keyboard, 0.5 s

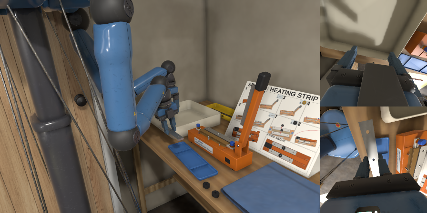R 9 452 936, 13 99 8, 88 -15 46, 28. L 24 433 1170, 0 100 0, 53 0 -85, 94. Base. Camera 1347, -3 34 94, 100 8 0

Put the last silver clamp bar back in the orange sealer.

R> d90 r3 s17 x6
